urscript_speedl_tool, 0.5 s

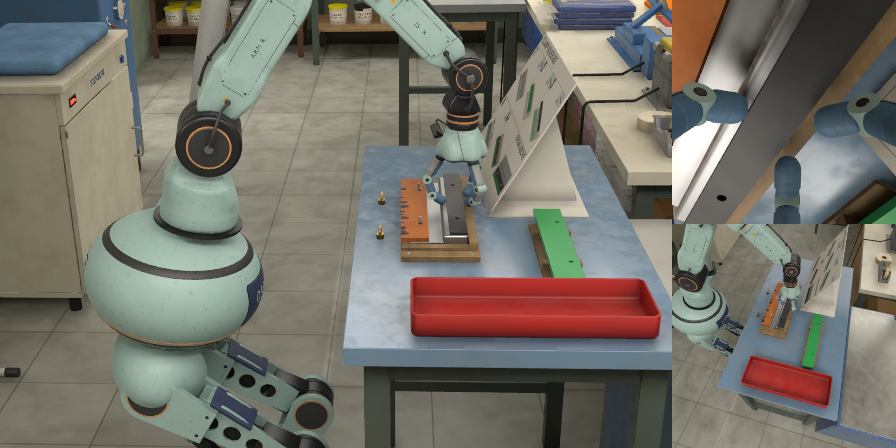R 218 718 1787, -1 100 1, 100 1 -5, 43, tips 0 -33 139, 22 16 133, -23 16 133. Base. Camera 758, -1 39 92, 100 2 0

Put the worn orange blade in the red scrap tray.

speedl(in_tool([0.001, -0.024, -0.065, 0.01, 0.00, 0.00]), a=5)
rq_move(74)
set_thumb([0.000, -0.041, 0.005])
set_index([0.038, 0.017, 0.013])
set_middle([-0.039, 0.017, 0.013])
set_base([0.000, 0.000, 0.000])
